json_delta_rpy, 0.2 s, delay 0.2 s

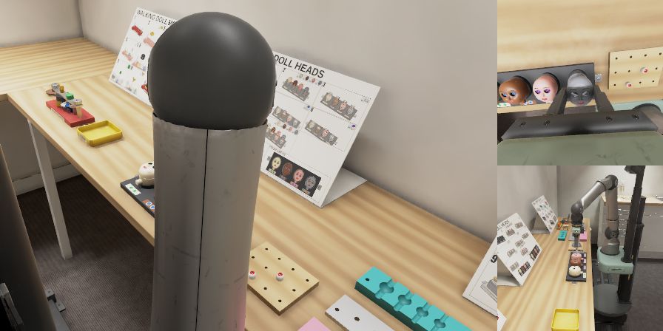R 308 282 91, 0 -1 -100, -2 -100 1, 49. Base. Camera -97 -204 558, 60 61 -52, 73 -68 5

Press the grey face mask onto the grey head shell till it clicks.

{"arm": {"position": {"x": -1.1, "y": 0.1, "z": -0.1}, "grip": 0.36}}
